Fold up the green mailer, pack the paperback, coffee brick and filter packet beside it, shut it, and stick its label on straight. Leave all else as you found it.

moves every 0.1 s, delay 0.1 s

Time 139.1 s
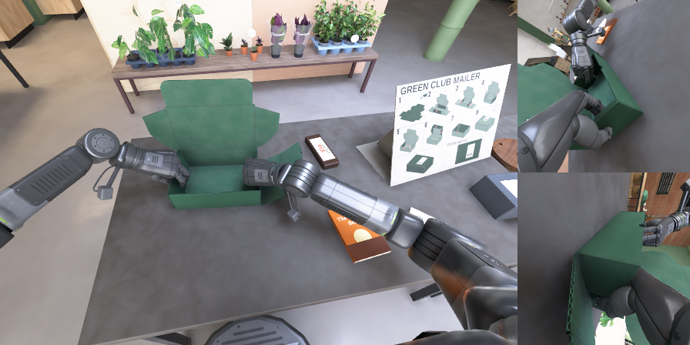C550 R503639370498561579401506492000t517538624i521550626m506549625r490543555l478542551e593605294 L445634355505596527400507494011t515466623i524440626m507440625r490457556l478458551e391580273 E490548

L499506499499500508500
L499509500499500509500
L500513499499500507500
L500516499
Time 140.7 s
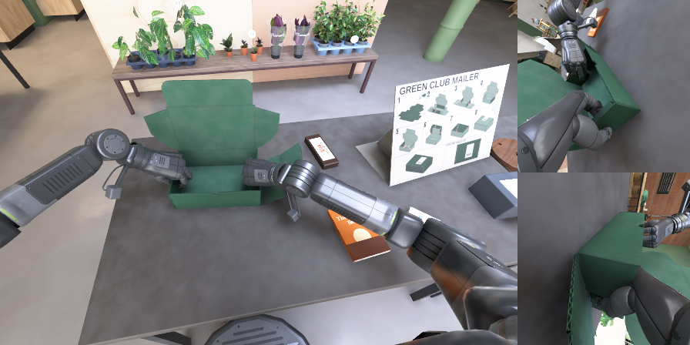C550 R503639370498561579401507492000t517538624i521550626m506549625r490543555l478542551e593605295 L445636356495596527400496494004t515466622i523447623m506447622r490456554l478458550e392580276 E490548

Lt502487496i499504499
L499517498t502487496m500502499
Lt502488496i499503499
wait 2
L500515498t501490497m500501500
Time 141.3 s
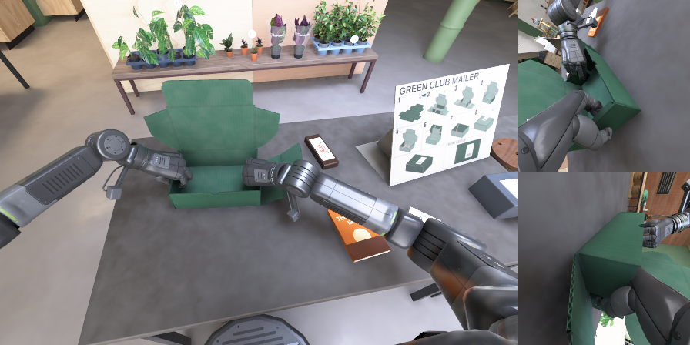C550 R503639370498561579401507492000t517538624i521550626m506549625r490543555l478542551e593605295 L445636356495596528400496494005t515467623i523447624m506447622r490457554l478458550e392580276 E490548

L500514498t501496499i500501500r500500501
L501514498t500501500i500499500m500499500r500500501
L502514498r500500501
L501511498t500501500i500498500m500498500r500500501
L499506498t500500499i500497500m500497500
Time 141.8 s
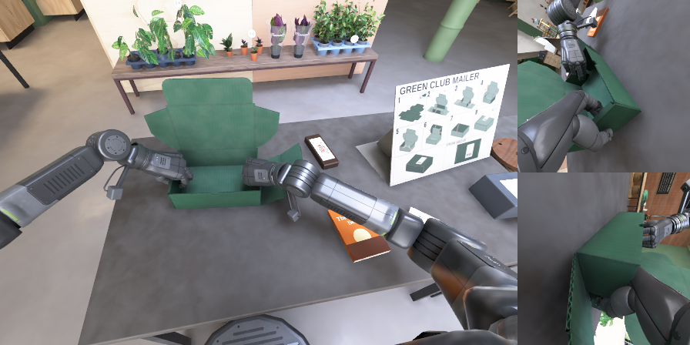C550 R503639370498561579401506492000t517538624i521550626m506549625r490543555l478542551e593605294 L446636356495596527400496494009t515471623i522446624m506446622r490457553l478458550e392580276 E490548

Lt500502499i500494500m500494500
L499505498t501505501i501487501m500487502r500501504l500501501
Lt501506501i501486501m500488502r500502509l501502505
Lt500504501i501487501m500492502r500502510l502503505
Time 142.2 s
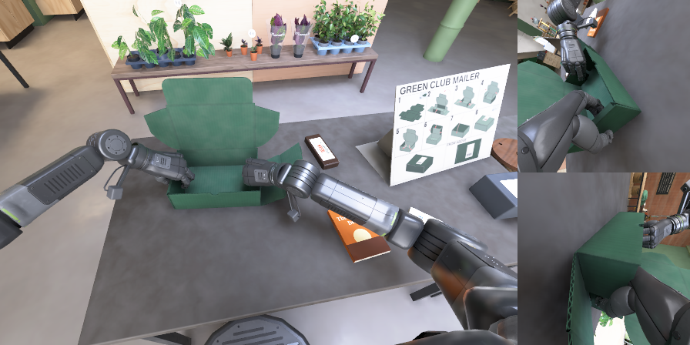C550 R503638370497561580401506492000t517538624i521550626m506549625r490543555l478542551e593605294 L446636356495596527400496494016t514473623i523442624m506442622r490457553l478458550e392580276 E490548

Lt500500501i501492500r500502516l501501506
Rt500529487 Lt500498501i500497501m500500501r500501515
Li500503501r500500514l501500503
Li500505500r500498514l501500502
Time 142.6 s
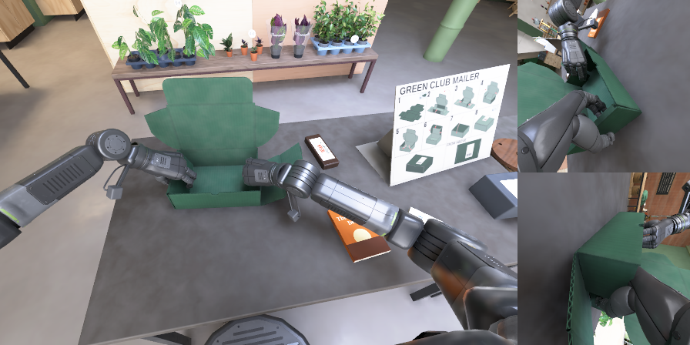C550 R503638370498560580401506492000t517538624i521550626m506549625r490543555l478542551e593605294 L446635356495596527400497494033t515476624i524426625m506431625r490460561l478461557e392580276 E490548

Li500505500
Lr500499506l500500501
Li500502500
L497503499t500496500m500503500r501502498
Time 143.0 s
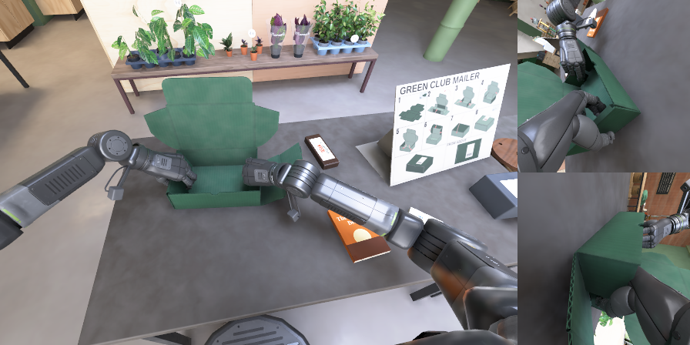C550 R503638370498560580401506492000t517538624i521550626m506549625r490543555l478542551e593605294 L446637355495596526400496494029t515475625i524430626m506432625r490458572l479461559e392580276 E490548

L497498499t500494500m500505500r501502495
L496493499t500494500m500505500r500502494
L496491500500499499500t500494498i499504499m500501499
L495493500501499498500t500487496i499507498m500504497r500501496l500500498
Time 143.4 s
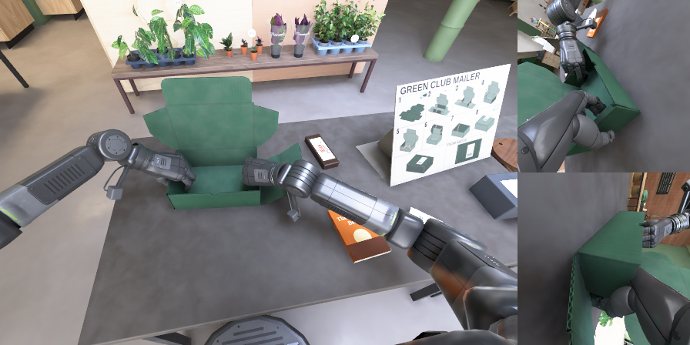C550 R503638370498561580401506492000t516538624i521550626m506549625r490543555l478542551e593605294 L446636355495597525400496494026t515473625i524431626m506434626r490458570l479461559e392580275 E490548

L495496500501499497500t501479493i499510497m500507496r500501496l501500497
L495497500500500497500t501478493i499508498m500507497
L496497500500499497500t501478493r500501496l501499497
Lm500503499r500501495
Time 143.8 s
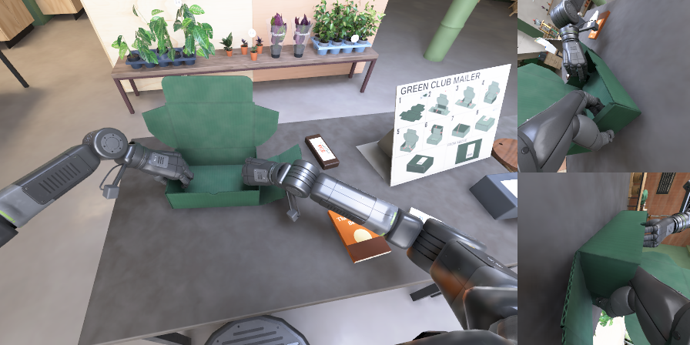C550 R503638370498561580401506492000t516538624i521550626m506549625r490543555l478542551e593605294 L446635355496596526400497494020t516472624i523437624m506438623r490456568l479461557e392579275 E490548

L497497500l500500498
Lr500501496l500500498
Li500502500r500501495l500500498
Rt501529486m498486491 Ll500499498
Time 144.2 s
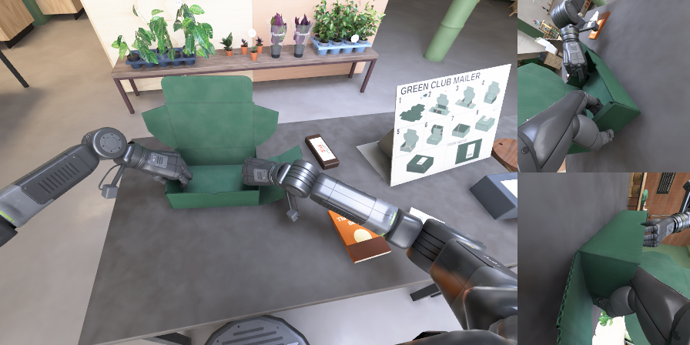C550 R503638370498561580400506492000t516538624i521550626m506549625r490543555l478542551e593605294 L445635355496597526400498494016t515471624i523439624m506440623r489454566l479460554e392579274 E490548

Lr500501496l500499498
Lt501479493i500502499r500501496
L498497500501499495500t502472489i499506498m499505498
L498496500501499493500t502472489m499506498r500501495l500499499
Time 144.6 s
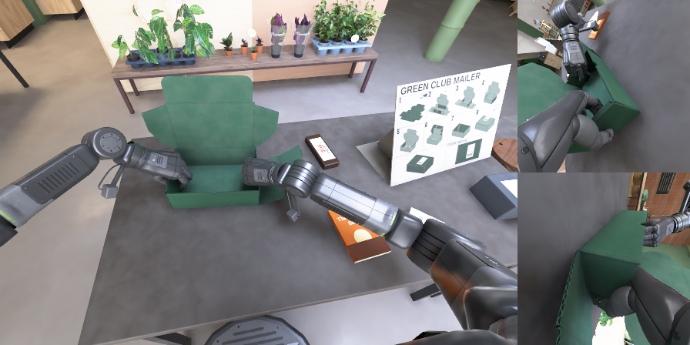C550 R503638370498561580400506492000t516538624i521550626m507549625r490543555l478542551e593605294 L445635355496597526400498494015t515470624i523439624m506440623r489453565l479459552e392579274 E490548

L498497500501499493500t502470488i499507498m500507498
hold
L499497501501499498500t503470488
L500499501501499501500i500504499
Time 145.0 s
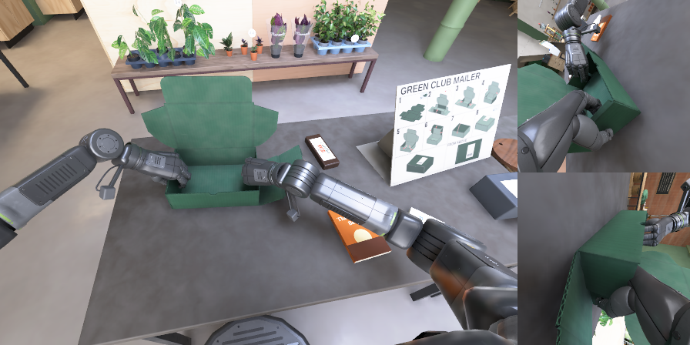C550 R503638370498560580400506492000t516538624i521550625m507549625r490543555l478542551e593605294 L445635355500597526400502495012t515469624i522443623m506443622r488450564l479458551e392580274 E490548

L500502501500499503500m499504498
L501505500500498503500e501497503
L501509500
L501511500501499499500t502473488
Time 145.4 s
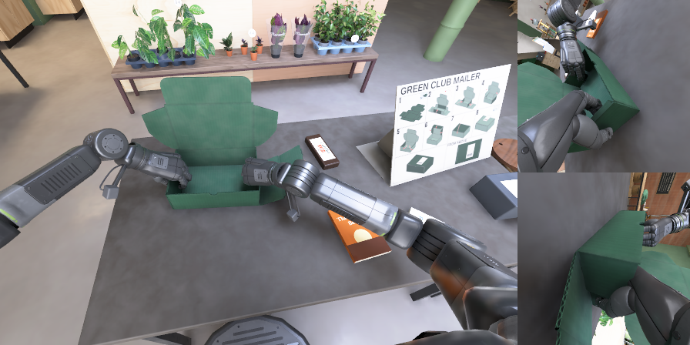C550 R503638370498561579400507492000t516538624i521550625m507549625r490543555l478542551e593605294 L445637355494597525400495495009t516467623i523443624m506444622r489451564l479458551e392579275 E490548

L501515499
L500520499t501474489
L500521499t503473489i499506497m500504498
Li499505498
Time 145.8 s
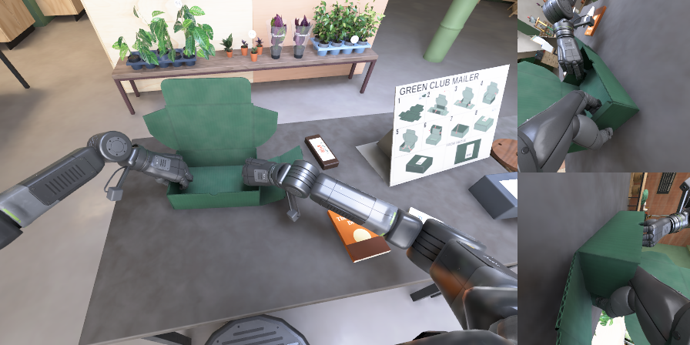C550 R503639371498561580400507493000t516538624i521550625m507549625r490543555l478542551e593605295 L445638356493596527400494494008t516468623i523444623m506445621r488451563l479458551e392580276 E490548

hold
Rt502529486
hold
hold
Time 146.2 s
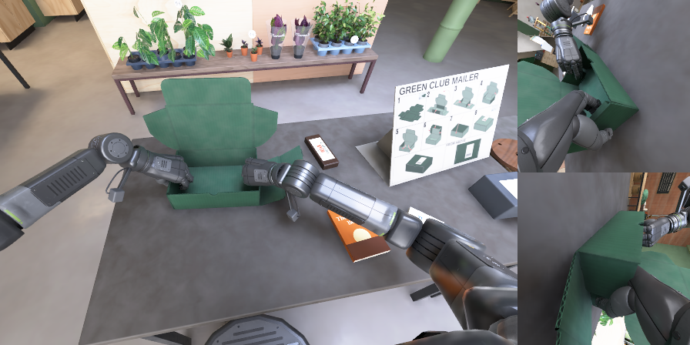C550 R503639371498561580400507493000t516538624i521550625m507549625r490543555l478542551e592605295 L445639357493596528400494494007t515468623i522446622m506447620r489452562l479458551e392580276 E490548

L499520498t503475491i500501499m500500501
L498523498498500495500t502477492m500499501
L498526498497500494500t502479493i500499500
L497527498497499494500t502479494i500499501m500499501l500500501
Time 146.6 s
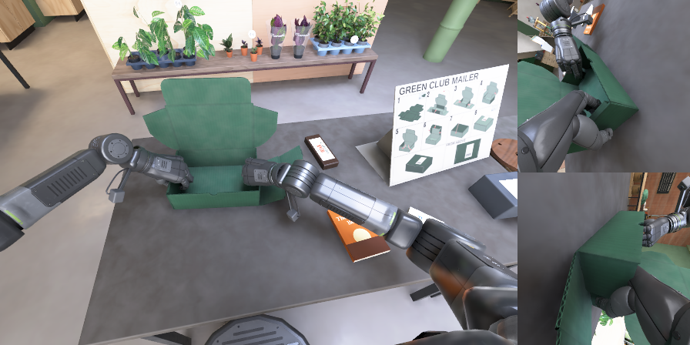C550 R503639371498561580400507493000t517538624i521550625m507549625r490543555l478542551e592605295 L445639357493596529400495495008t515469623i522446622m506446621r489452562l478458550e392581276 E490548

L497528498t502479493
L497529498t502479494i500499501m500499501
L496528497m500499500
R499501502500500500500 L499501502499500500500t502479494r501502499
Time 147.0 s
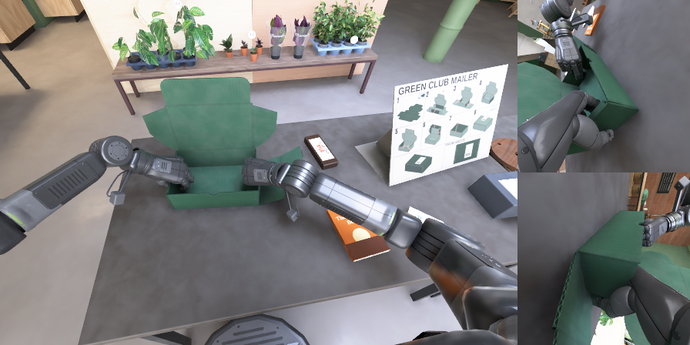C550 R503639371498561580400507493000t517538624i521550625m507549625r490543555l478542551e592605295 L445640358495595530400496494011t515471624i522445623m506445622r489453561l477457548e392582276 E490548

hold
hold
Lr500501499
hold
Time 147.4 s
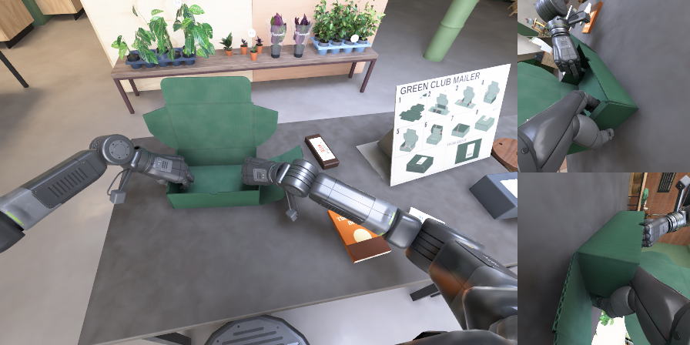C550 R503638370499561579400507493000t517538624i521550626m507549625r490543555l478542551e593605294 L445639357492595531400493495010t516470624i522445623m506445622r489453562l477457549e393581275 E490548

hold
L500502499498499496500
L499500499496499491500t502473489i499504498m500503498
L497498500494499486500t502471488m500504498
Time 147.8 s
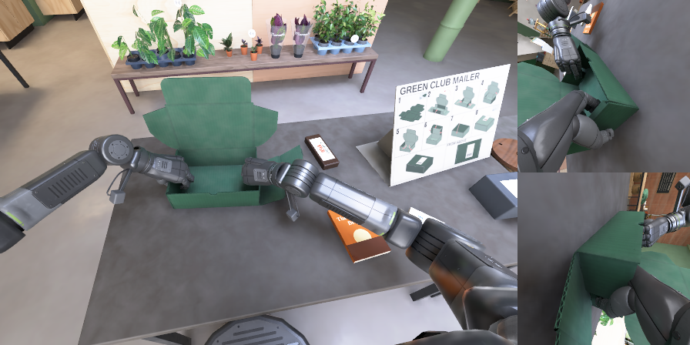C550 R503638370498561579400507493000t517538624i521550626m507549625r490543555l478542551e592605294 L445640357493595530400494495011t516470624i522445623m506445622r489453562l477457549e393581275 E490548

L495497500495499484500t503469488
L494497500497498485500t504467487i500502499
L494497500498498487500t504466487m500501500
R502502500 L494497500499498489500i501500500
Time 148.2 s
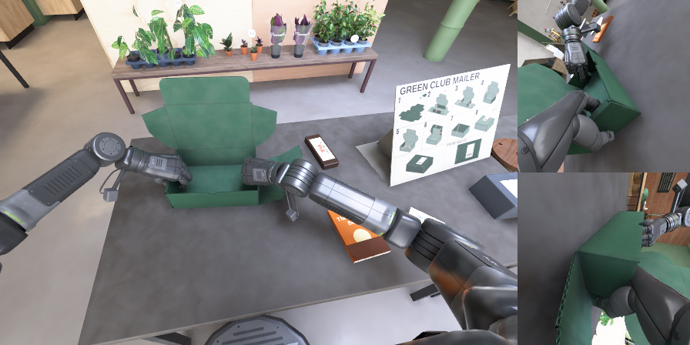C550 R503638370498561579400507493000t517538624i521550625m507549625r490543555l478542551e592605294 L445639357505596527400506496012t515474625i522447622m506447620r489452563l478457550e393583274 E490548

L495497500499498491500
L496497500498497492500m500501499
L497497500498497493500
Lt505463486i499501500
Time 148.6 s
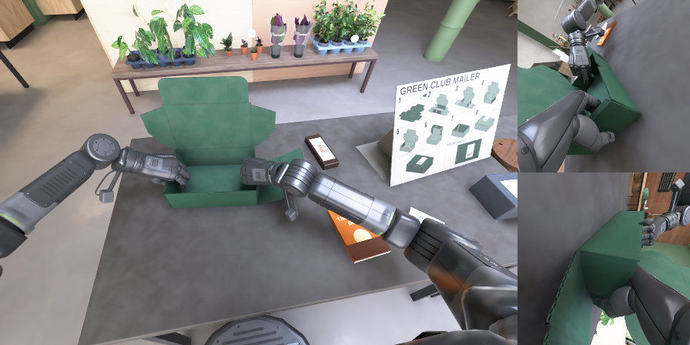C550 R502638370499561579400507493000t517538624i521550625m507549625r490543555l478542551e592605294 L445638357512596527401513496015t515476625i523446622m506447621r489451564l478457550e393584273 E490548

hold
Rt503529486i498486493m498485490
hold
hold
Lt506463486
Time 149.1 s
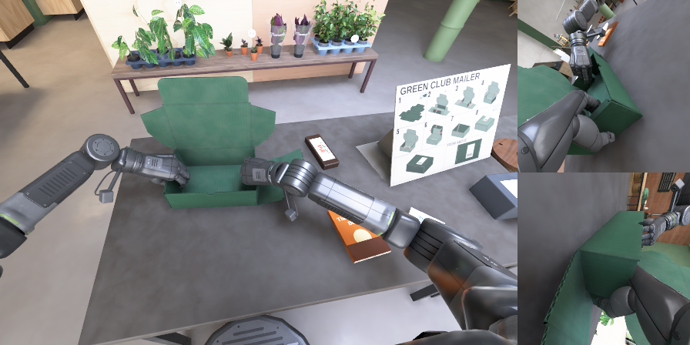C550 R502638370499561579400507493000t517538624i522550625m506549625r490543555l478542551e592605294 L445638357512596527401514496016t515477626i522446622m506446621r489451564l478457550e393585273 E490548

hold
Li500501500
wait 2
L497497500498497497500t503480496m500501500r500501499l500501500
L497496500498497500500t500499500i500500499m500501500r500500499l500500501
L497494500498497503500t500501500i500499500m500499500r500500499
L497492500498498505500t500502500i500498500m500498500r500501500
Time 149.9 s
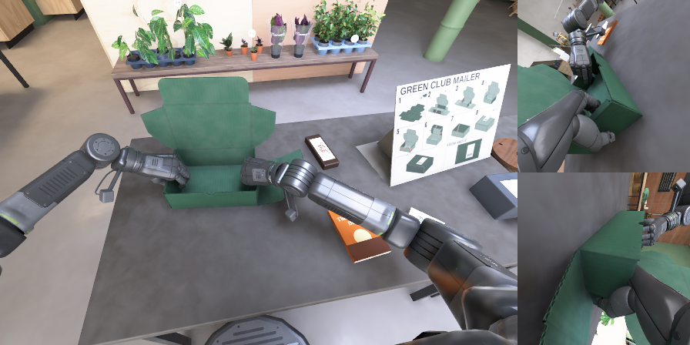C550 R502638370499561579400507493000t517538624i523550625m505549625r490543555l478542551e592605294 L445638356510596526401512495016t515477626i522445623m506446622r489450564l478457550e393584273 E490548

L497491499499499504500t500503499i500498500m500498499r500501500
L496489499499499502500t500504499i500497500m500497499
L496489499500499501500t500502499i501491501m500491501r501503499l501502502e495491500
L496490500t500498500i501488502m500489503r501507501l501504504
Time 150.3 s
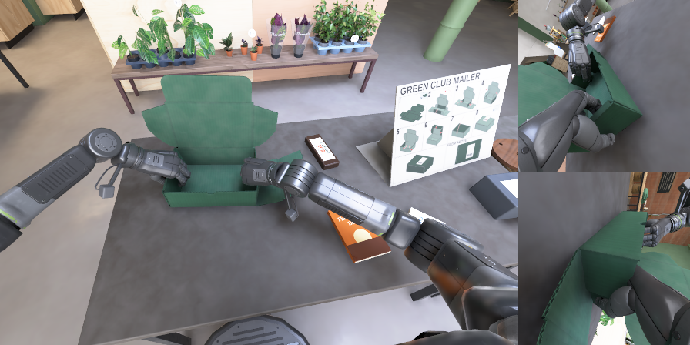C550 R503638370499561579400507493000t517538624i523550625m505549624r490543555l478542551e592605294 L444635356504597525400505494023t515480625i522442623m506442621r489450565l478457551e392581274 E490548

L496493500t500495500i501488502m500488504r501509500l500502504
Li501491502m500493503l500502505
Lt500496500r501506499
Lr501505500l501501503
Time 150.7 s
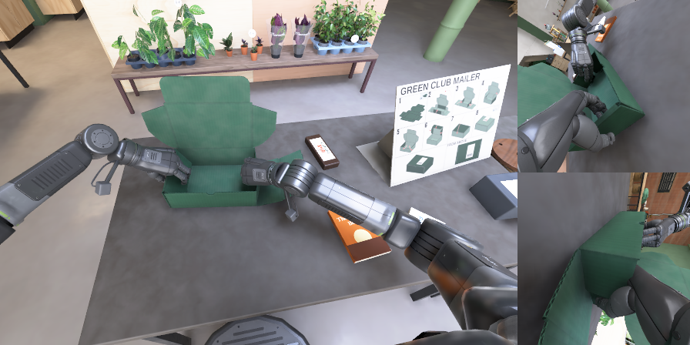C550 R503638370499561579400507493000t517538624i523550625m505549624r490543555l478542551e592605294 L443633356503597525400505494034t515477625i524428625m506429625r490458566l478460555e392579274 E490548

Li500502500m500502500r500501501
Li500505499r500499500l500500502
Li500505499m500503499r500498500l500500501
Li500505499m500504499r500498500
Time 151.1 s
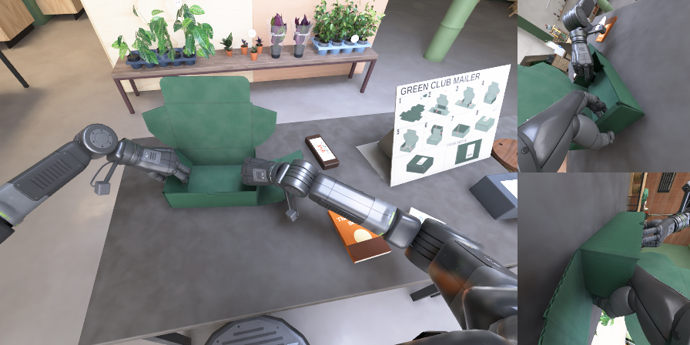C550 R503638370499561579400507493000t517538624i523550625m505549624r490543555l478542551e592605294 L443633357503597525400505493033t515475625i524426626m506428626r490462566l479461559e392579274 E490548

L500498498i499505499
Lm500504499
L500499499i499504499
Li500504500
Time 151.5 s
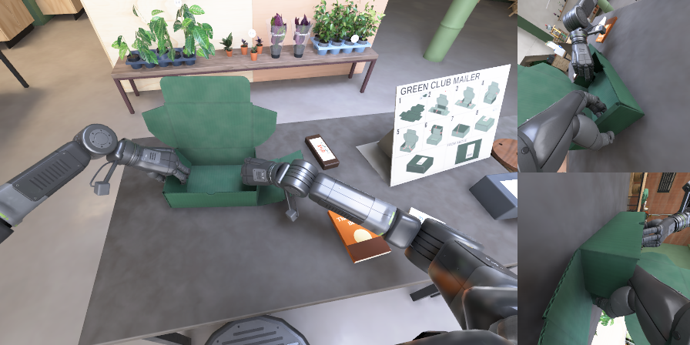C550 R503638370499561579400507493000t517538624i523550625m505549624r490543555l478542551e592605294 L443633356503597525400505493030t515475625i524429625m506430626r490460566l479461559e391579274 E490548

Lm500503500
L500499499t500494499i500499500m500501500
L499499499m500499500
L498500499t500494500m500499500
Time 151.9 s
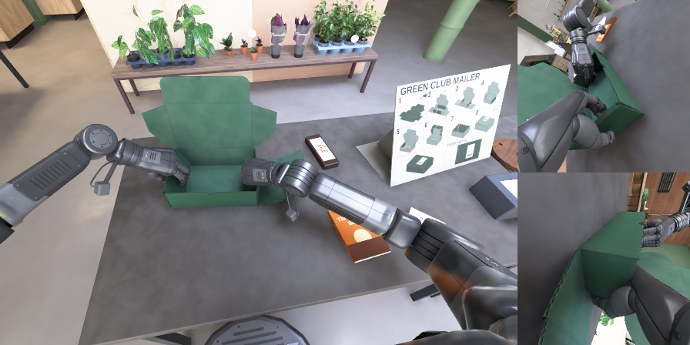C550 R503638370499561579400507493000t517538624i523550625m505549624r490543555l478542551e592605294 L443633356503597525400505493027t515474625i524431626m506432626r490460566l479461559e391579274 E490548

L497500499500500498500t500496500
L498500499500500497500t500497500
L498500499500500496500t500495500
L499500499500500496500i500501500
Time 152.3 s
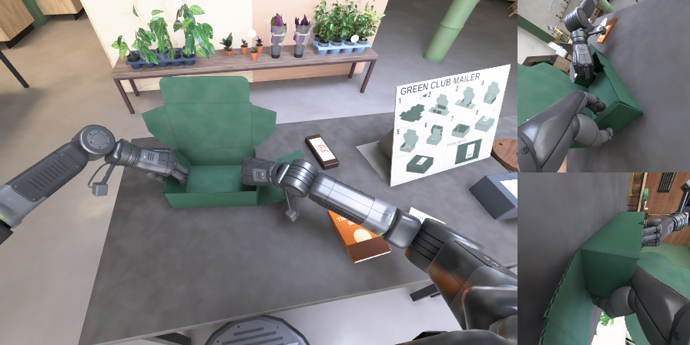C550 R503638370499561579400507493000t517538624i523550625m505549624r490543555l478542551e592605294 L442633356505597525401507493024t515468624i524428625m506429626r490460566l479461559e391580274 E490548

L499500499500500496500t500497499i500502500m500504499
L499500499500500497500t502487494i499508498m499510496r500500498l500500498
L500500499500500498500t503477489i498514496m499515494r500500497
L500500500500500498500t503474488i498514496m499515494l501500497
